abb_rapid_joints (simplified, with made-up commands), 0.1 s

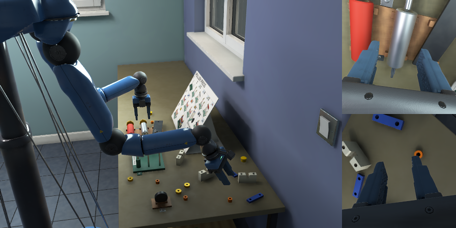R joints 23 14 84 0 -68 -143, 585 -433 102, 44 -18 -88, -80 -53 -29, 38. L joints 6 13 88 0 -102 -113, 517 257 103, 0 1 -100, 95 -30 0, 57. Torso joints 756. Base. Camera -77 -1278 868, 41 81 -42, 89 -46 -3
T_ROB_R: MoveAbsJ [23.1,13.6,83.7,0.2,-68.4,-143.4], v10, fine, tool0;
T_ROB_R: g_MoveTo 38.2;
T_ROB_L: MoveAbsJ [5.8,13.4,88.5,-0.1,-101.9,-113.4], v10, fine, tool0;
T_ROB_L: g_MoveTo 57.0;
Set_torso [756.3];
Set_base [0.0,0.0,0.0];

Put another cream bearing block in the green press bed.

T_ROB_R: MoveAbsJ [23.0,13.6,83.8,0.0,-68.5,-143.2], v10, fine, tool0;
T_ROB_L: MoveAbsJ [5.9,13.4,88.4,0.0,-101.9,-113.5], v10, fine, tool0;
Set_base [-0.4,1.2,0.0];
